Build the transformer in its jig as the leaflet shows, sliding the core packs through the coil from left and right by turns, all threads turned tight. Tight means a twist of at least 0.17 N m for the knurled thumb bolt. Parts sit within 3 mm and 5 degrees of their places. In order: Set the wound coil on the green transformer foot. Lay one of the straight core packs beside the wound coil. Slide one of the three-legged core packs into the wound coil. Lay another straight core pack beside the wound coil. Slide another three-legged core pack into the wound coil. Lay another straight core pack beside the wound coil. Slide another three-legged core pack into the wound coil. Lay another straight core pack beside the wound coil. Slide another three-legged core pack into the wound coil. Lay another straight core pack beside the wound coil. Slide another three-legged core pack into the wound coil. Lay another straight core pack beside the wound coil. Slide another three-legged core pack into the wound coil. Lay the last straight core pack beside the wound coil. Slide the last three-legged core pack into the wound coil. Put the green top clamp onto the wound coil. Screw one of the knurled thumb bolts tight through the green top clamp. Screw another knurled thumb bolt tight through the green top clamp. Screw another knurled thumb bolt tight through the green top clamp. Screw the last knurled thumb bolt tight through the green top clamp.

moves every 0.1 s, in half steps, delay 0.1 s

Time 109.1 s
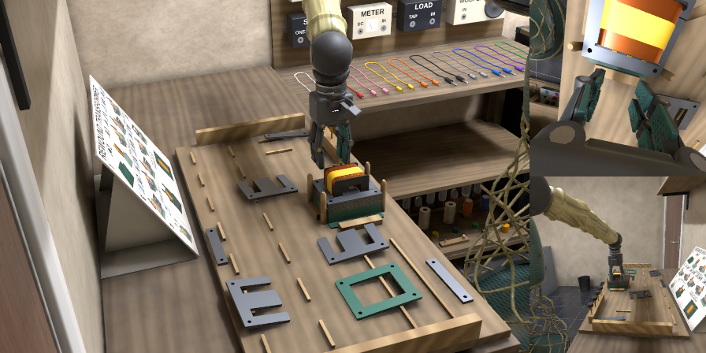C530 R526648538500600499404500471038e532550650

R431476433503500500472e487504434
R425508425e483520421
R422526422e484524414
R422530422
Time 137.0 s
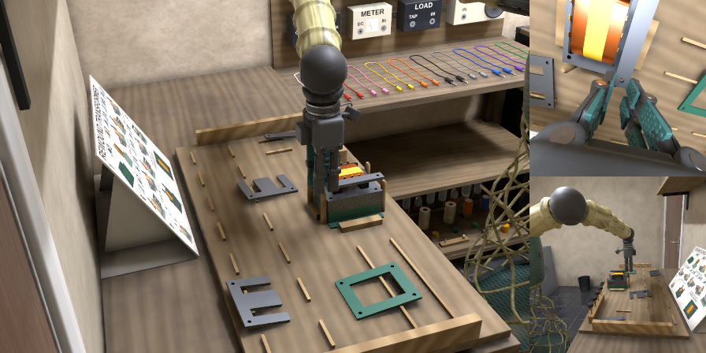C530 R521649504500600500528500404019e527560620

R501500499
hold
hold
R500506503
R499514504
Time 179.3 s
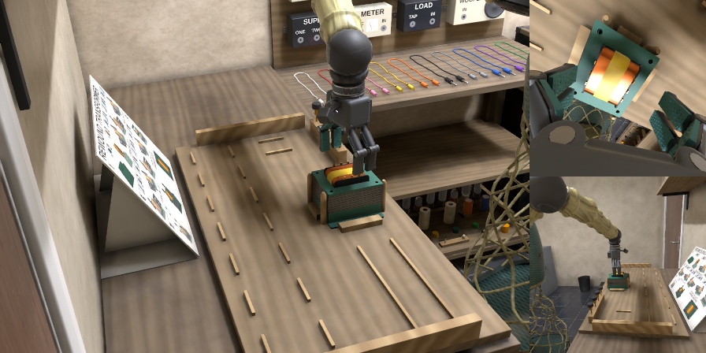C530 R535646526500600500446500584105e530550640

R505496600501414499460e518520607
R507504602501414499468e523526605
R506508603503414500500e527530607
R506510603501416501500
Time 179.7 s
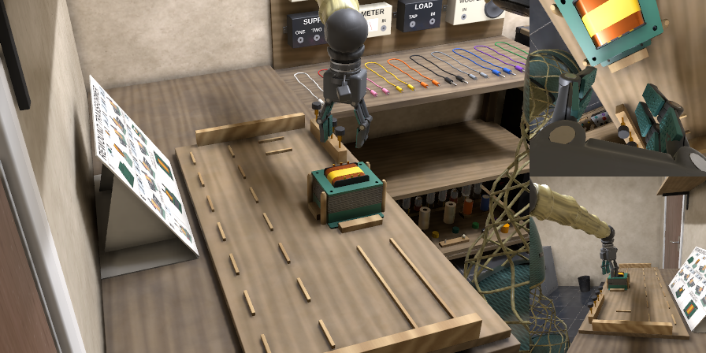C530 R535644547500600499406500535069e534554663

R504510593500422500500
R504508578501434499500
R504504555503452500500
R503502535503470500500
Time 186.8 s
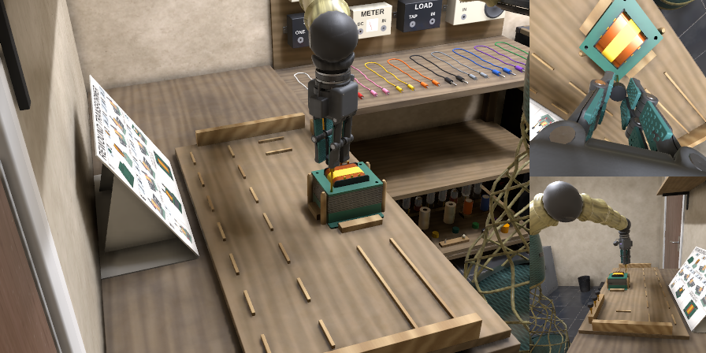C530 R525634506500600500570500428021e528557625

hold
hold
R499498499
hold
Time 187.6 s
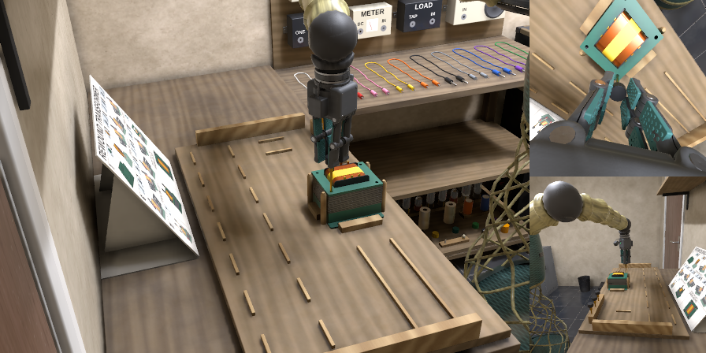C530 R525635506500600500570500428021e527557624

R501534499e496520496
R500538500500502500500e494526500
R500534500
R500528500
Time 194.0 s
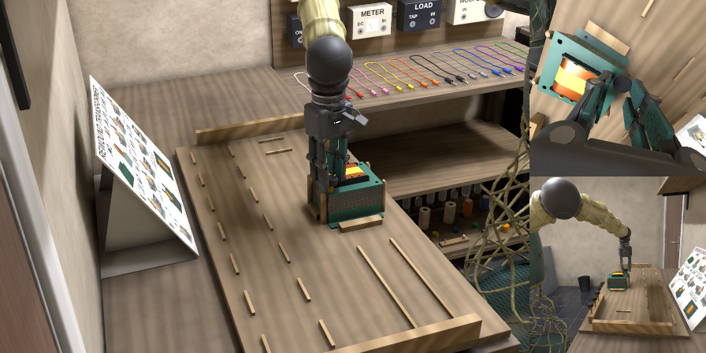C530 R523647511500600499414499449028e528554626

R498500482
R515500460
R525500449
R526498448e501504452
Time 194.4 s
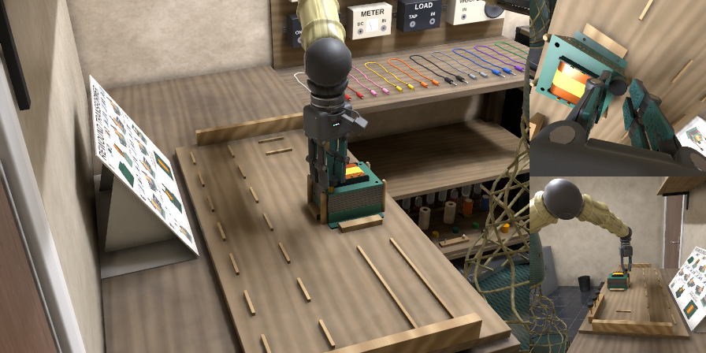C530 R524647507501600500414501448029e528555623

R526498466
R519500491
R504500520
R486500539
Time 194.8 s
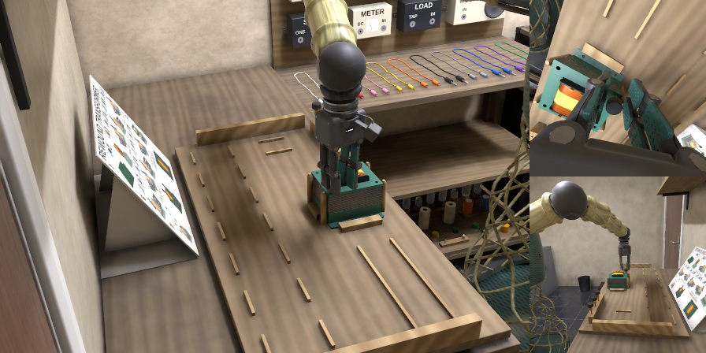C530 R528647502500600500414500448029e528555617

R478500550
R475500553
R476500535
R482500511
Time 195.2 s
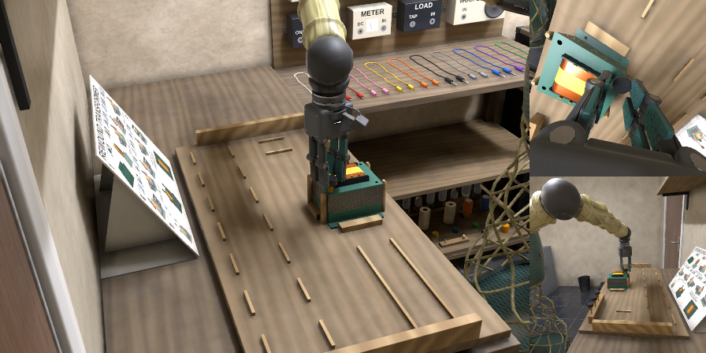C530 R523647511500600499414499448028e528555626

R498498482
R516500463
R520500467
R515500484499500501483
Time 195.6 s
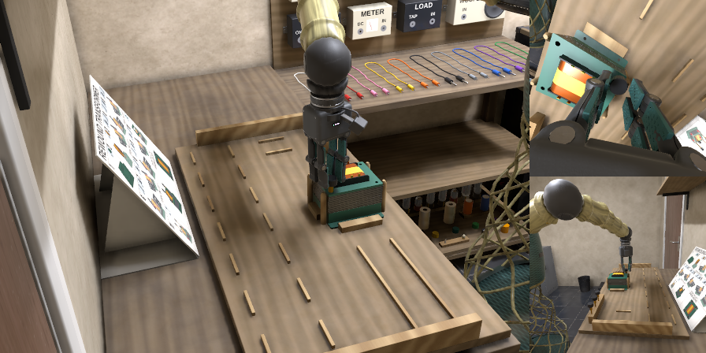C530 R524647508501600501415501448028e528555623

hold
hold
hold
R501498499500504500500
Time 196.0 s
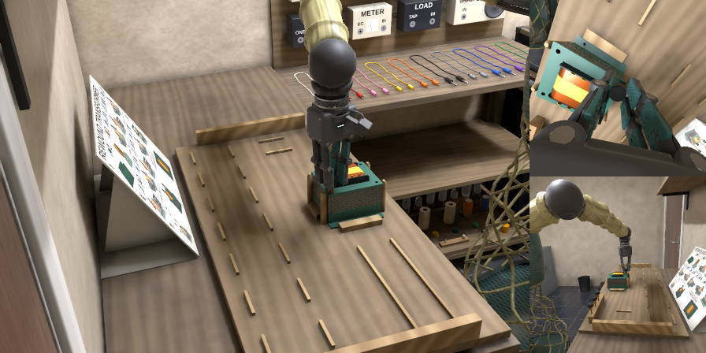C530 R525647507500600500415500448021e528555622

R501498499500536500500
R501498499500576500500
R501498499500596500500
R503498500500602500500e504486496
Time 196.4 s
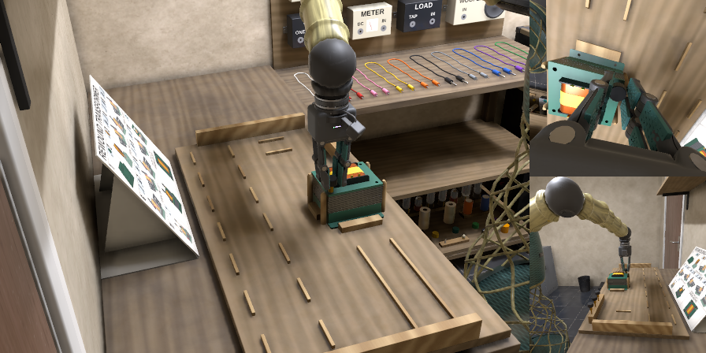C530 R525647507500600500400500492021e529552621

R503498500500602500500
R503498500500602500500
R501498499500602500500
R501498499500602500500
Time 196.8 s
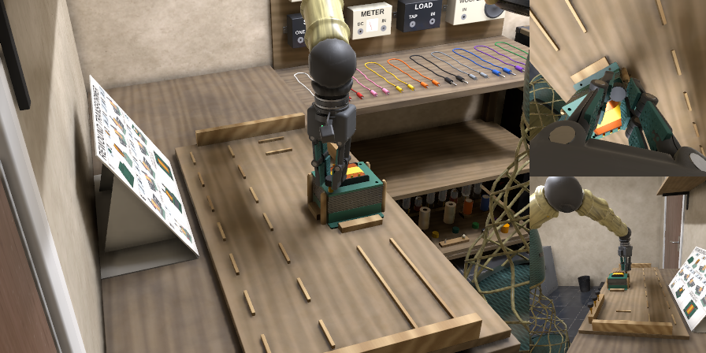C530 R525647507500600500417500556021e530549620

R503498497500602500500
R503498497500582500500
R503498497500550500500
R503498497500524500500
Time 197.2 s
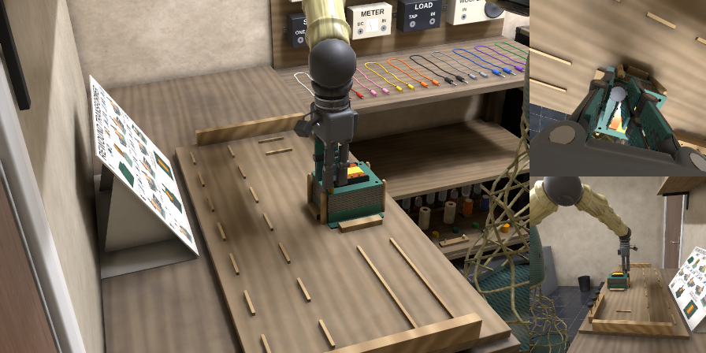C530 R525647507500600500468500595021e532544617

hold
hold
R503498497500542500500
R503498497500582500500
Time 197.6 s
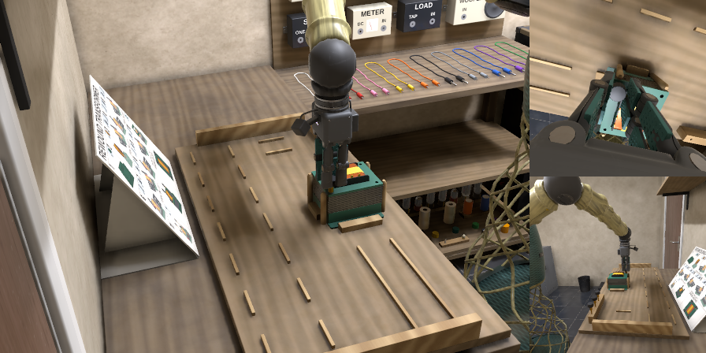C530 R525647507500600500479500598021e532543617

R503498497500594500500e509478490
R503498497500586500514
R503498497500554500500
R501498499500520500500
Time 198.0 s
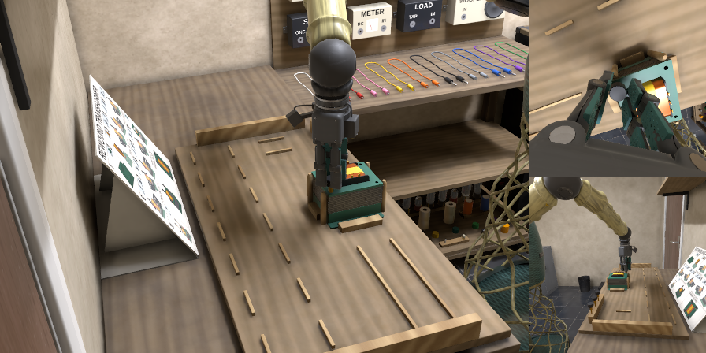C530 R525647506500600500541500591033e534538615

hold
R497500503
hold
hold
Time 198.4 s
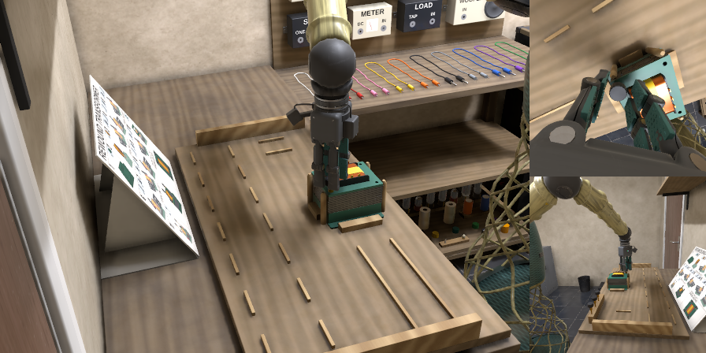C530 R525647507500600500545500589035e534537614

hold
hold
R503480500500496500500
R504464504500488500500
R506466535500460500500
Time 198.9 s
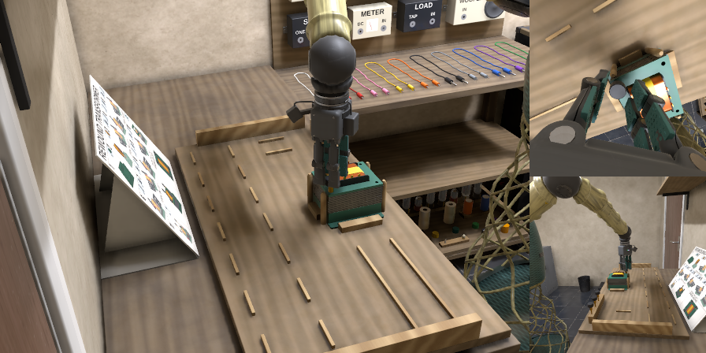C530 R525643507500600500541500591035e535536616

R507480572500430500500
R508494597500416500500
R510502604500412500500
R513508604501410499500
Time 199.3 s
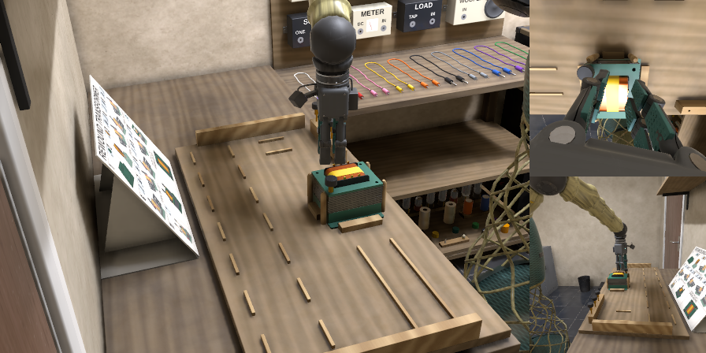C530 R526640523500600500492500600035e534537631

R514508603501410499500
R511510603501412499500e510536610
R510510604501412499500e516538613
R510510604500414500500e524536609
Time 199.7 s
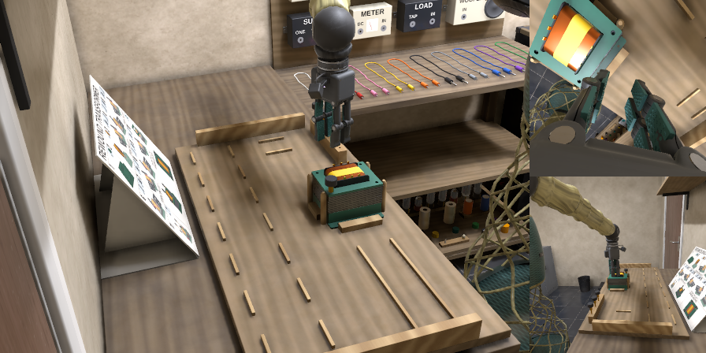C530 R529642546500600499431501572035e536543656

R511510606501414501500e530540609
R513510604503412500500
R511508600503412500500
R509508593503420500500
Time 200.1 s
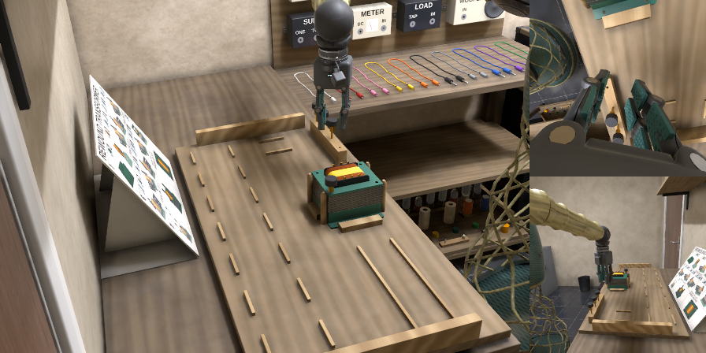C530 R532645571500600499400500506035e544554686

R509508582503432500500
R507506558501450499500
R503504535501468499500
R501502517503486500500
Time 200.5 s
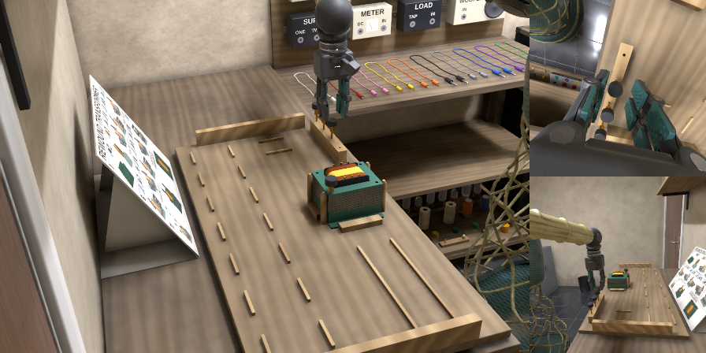C530 R533646584500600499405500469035e551560699

hold
hold
R501498499500500500500
hold
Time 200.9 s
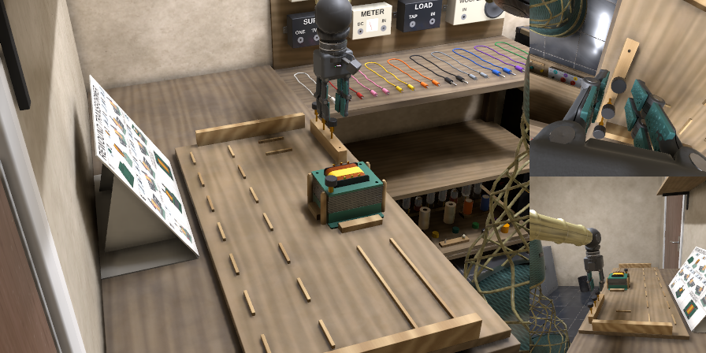C530 R533646585500600500406500465035e552561701

R500502497
R498512496
R498522496
R500524497
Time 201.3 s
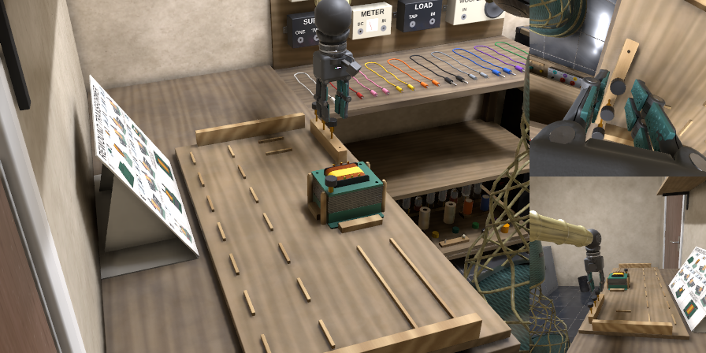C530 R533649585500600500406500465035e551561700

R500520500
R501510501
hold
R501500499
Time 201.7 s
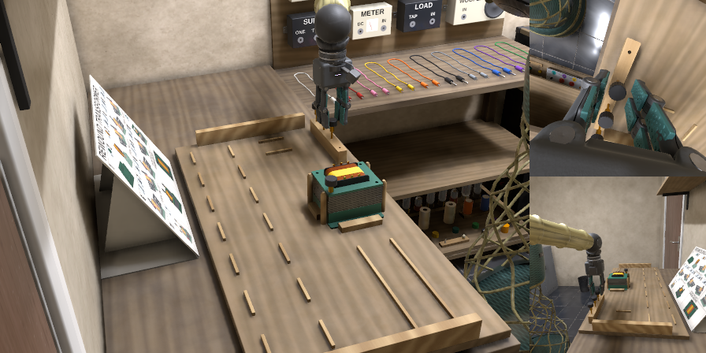C530 R533651585500600500406500465035e551562699

R501500499500500500476
hold
hold
hold
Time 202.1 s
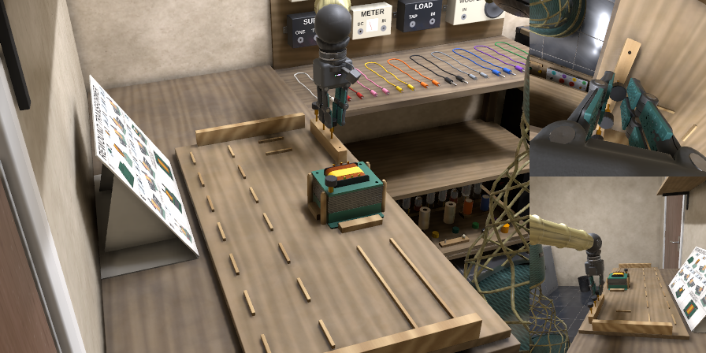C530 R533652585500600500406500465021e551562699

hold
hold
R500486500
R500470500
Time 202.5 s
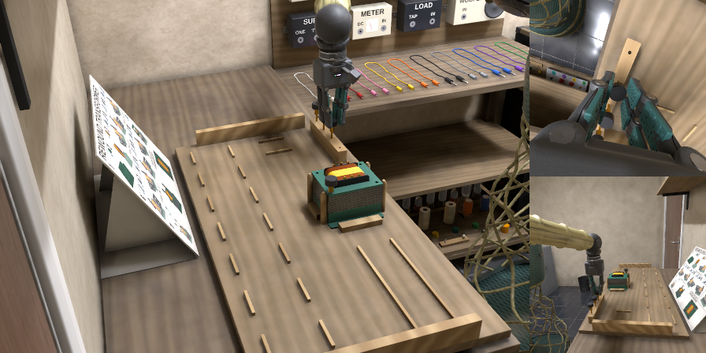C530 R533651585500600500406500465021e551562699

R501454499
R503446494500496500500e506492505
R505460480500482500500
R510478460501464499500
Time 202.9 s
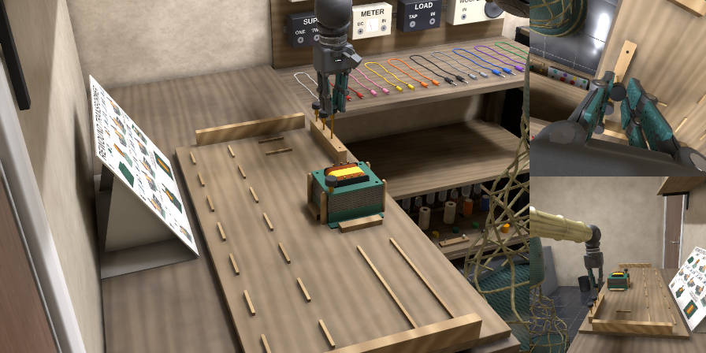C530 R533641584500600499407500462021e552560701

R516480430503438500500
R519472409501418501500
R524468400500408500500
R526468398499406499500e461472404
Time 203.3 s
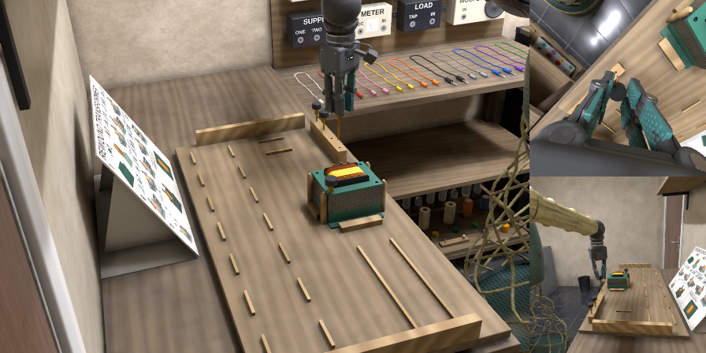C530 R536636568500600501437501422021e546552687

R524470397499406499500
R524470394497404500500
R523468393497404500500
R524468394500404500500
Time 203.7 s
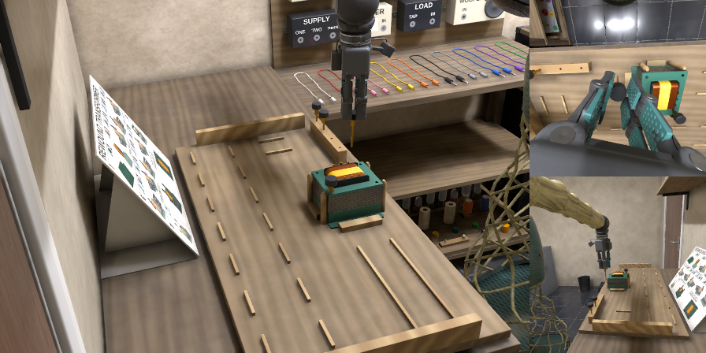C530 R541630546500600500505500400021e538545665

R524472397500406500500
R523476399497408500500
R522488406497418500500
R518502419499434501500e485514418
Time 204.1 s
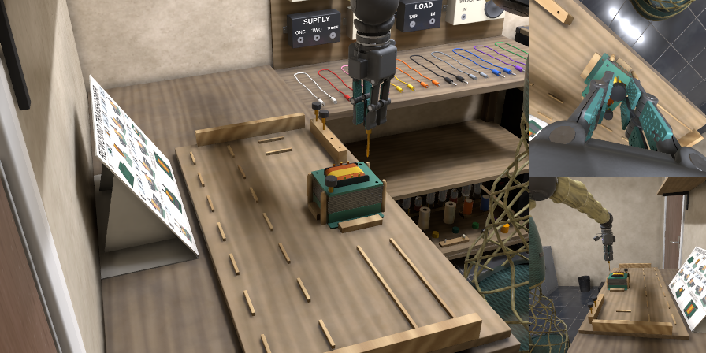C530 R547624521500600500573500431021e533542638

R513516447500462500500
R506522476
R501516493
hold
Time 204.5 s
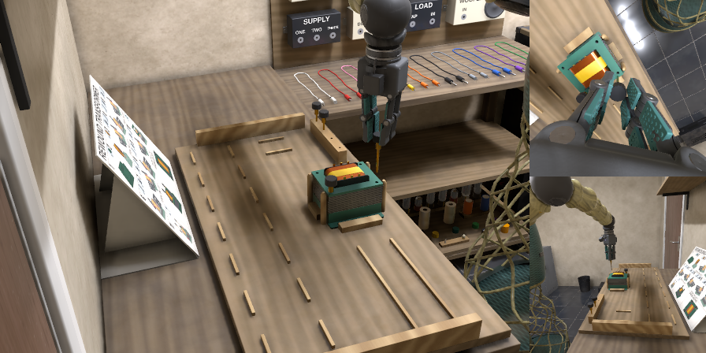C530 R549627513500600501583500445021e531545630

hold
hold
R502510504500502500500
R502520507500504500500
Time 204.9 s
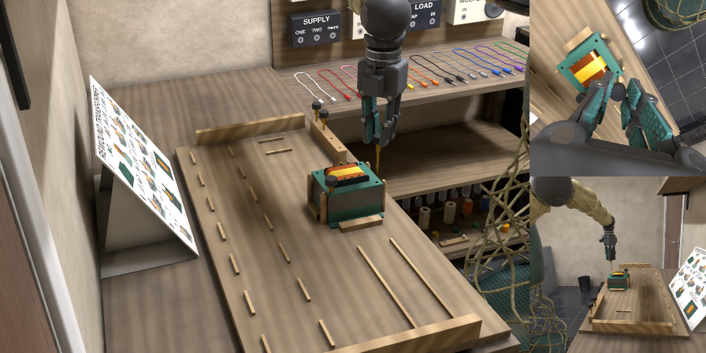C530 R549628514500600500583500444021e531545629

R500522503
R500518500
R500516500
R501514501
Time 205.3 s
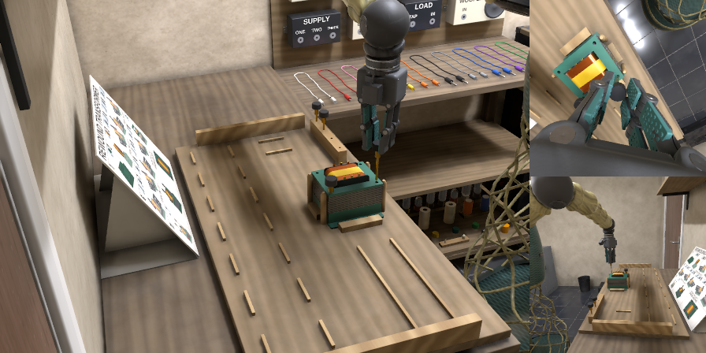C530 R549632514500600500582500443021e530547629

R501510499
hold
hold
hold
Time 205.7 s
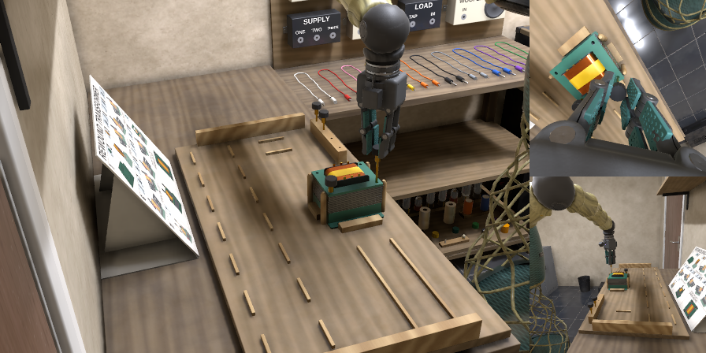C530 R549634514500600500582500443021e530548629

R500510500499502501500
R500522500499504501500
R501532499
R500538497
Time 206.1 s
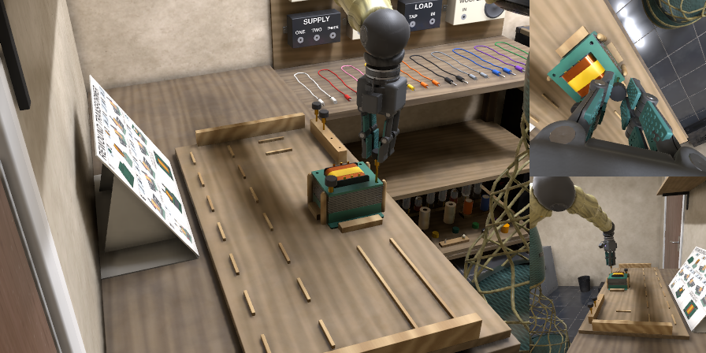C530 R549638514500600500581500442021e530549628

R500534497
R500526497
R501520499
R501516499500508500500
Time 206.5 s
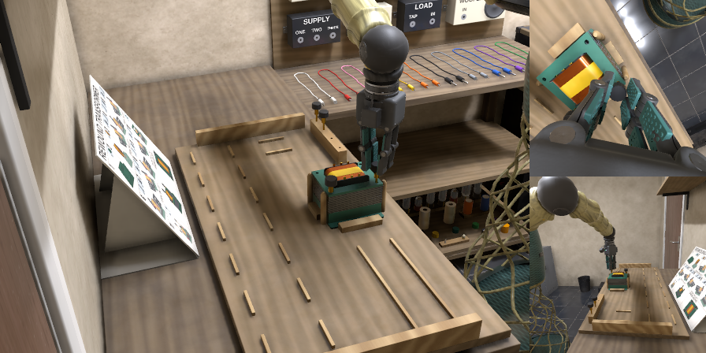C530 R549644514500600500581500442021e529552627

R500508500499544499500
R500502500499580499500
R501500499500598500500
R501500499500602500500e504486496
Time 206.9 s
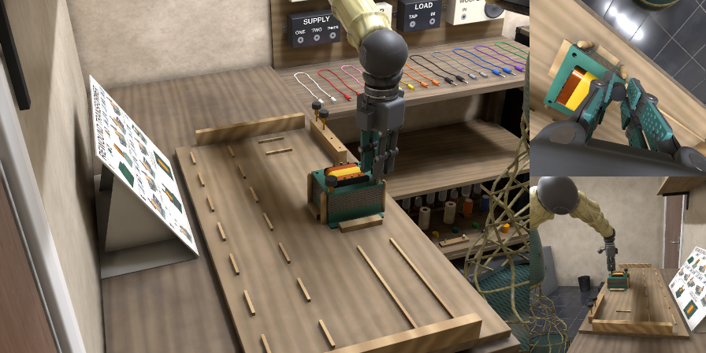C530 R549646514500600500551500414021e529551626

R501500499500600500500
R501500499499600499500
R501500499499602499500
R501500499500602500500
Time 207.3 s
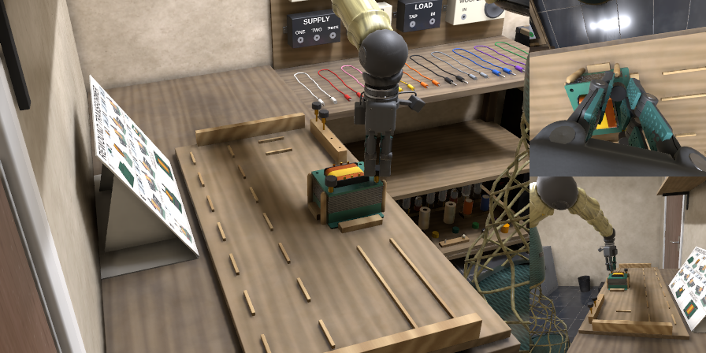C530 R549646514500600500477500403021e530547625

R501500499500600500500
R501500499500566500500
R501500499500526500500
hold
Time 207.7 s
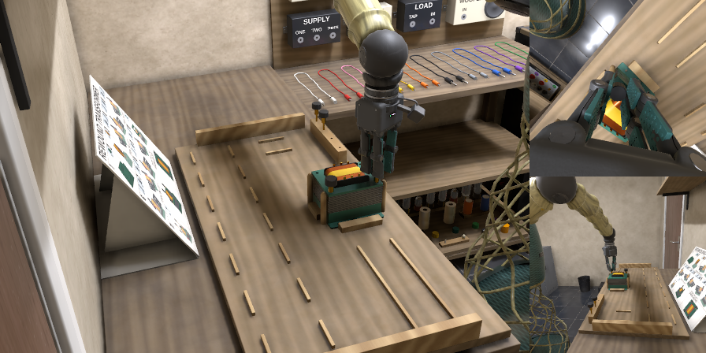C530 R549646514500600500427500432021e532543624

hold
R501500499500500500510
R501500499500500500505
R501500501
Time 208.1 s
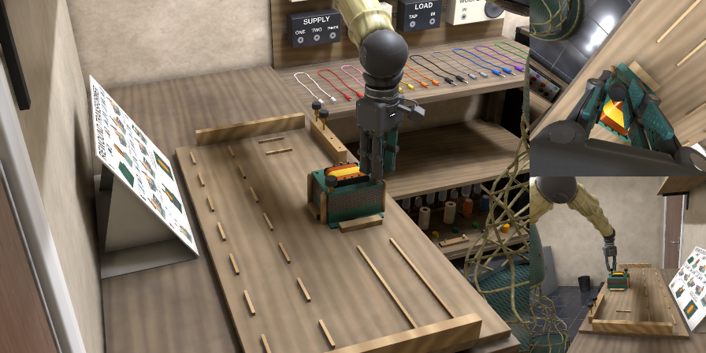C530 R549646514500600500426500432031e532542623

R504500504
R505498507500502500500
R494498519
R477498533
